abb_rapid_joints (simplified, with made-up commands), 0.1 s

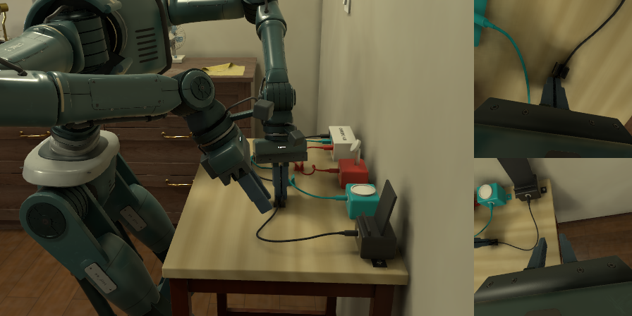R joints 96 99 -109 140 -124 58 47, 362 -350 135, 52 3 -85, 5 -100 0, 26. L joints 96 -2 -126 89 -82 42 5, 403 -84 14, 3 -21 -98, -99 -16 0, 3. Torso joints 372. Base. Camera 358 -1059 496, -5 92 -38, 100 4 -2
T_ROB_R: MoveAbsJ [95.7,99.4,-109.3,140.0,-123.7,58.4,46.7], v10, fine, tool0;
T_ROB_R: g_MoveTo 26.4;
T_ROB_L: MoveAbsJ [96.5,-2.0,-126.1,88.6,-82.2,42.1,5.4], v10, fine, tool0;
T_ROB_L: g_MoveTo 2.5;
Set_torso [372.1];
Set_base [0.0,0.0,0.0];

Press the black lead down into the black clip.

T_ROB_R: MoveAbsJ [95.7,99.4,-109.3,139.8,-123.6,58.3,46.5], v10, fine, tool0;
T_ROB_L: MoveAbsJ [95.7,-2.6,-126.2,87.8,-82.3,41.7,5.0], v40, fine, tool0;
T_ROB_L: g_MoveTo 0.0;
Set_base [-0.1,-0.1,0.0];
